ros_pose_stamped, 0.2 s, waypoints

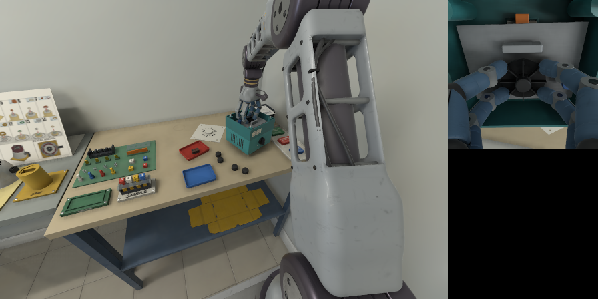R 933 -166 139, 1 0 -100, -34 94 0, 34, tips 19 -25 145, 18 25 145, -18 25 145, -18 -25 145. Base. Head -19 39. Camera 320 162 502, 74 -26 -63, -33 -94 0
pose: {position: {x: 0.9328, y: -0.1665, z: 0.1386}, orientation: {x: -0.174, y: 0.985, z: -0.002, w: 0.002}}
gripper: {position: 0.0342}
thumb: {thumb_x: 0.0188, thumb_y: -0.0248, thumb_z: 0.1454}
index: {index_x: 0.0184, index_y: 0.0254, index_z: 0.1449}
middle: {middle_x: -0.0184, middle_y: 0.0248, middle_z: 0.1452}
ring: {ring_x: -0.0184, ring_y: -0.0254, ring_z: 0.1454}
base: {forward: 0.0000, left: 0.0000, turn_left: 0.000}
head: {pan: -0.334, tilt: 0.677}

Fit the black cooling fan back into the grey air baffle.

pose: {position: {x: 0.9318, y: -0.1661, z: 0.1399}, orientation: {x: -0.174, y: 0.985, z: 0.000, w: 0.001}}
gripper: {position: 0.0000}
thumb: {thumb_x: 0.0188, thumb_y: -0.0079, thumb_z: 0.1394}
index: {index_x: 0.0184, index_y: 0.0004, index_z: 0.1361}
middle: {middle_x: -0.0184, middle_y: 0.0008, middle_z: 0.1363}
ring: {ring_x: -0.0184, ring_y: -0.0005, ring_z: 0.1366}
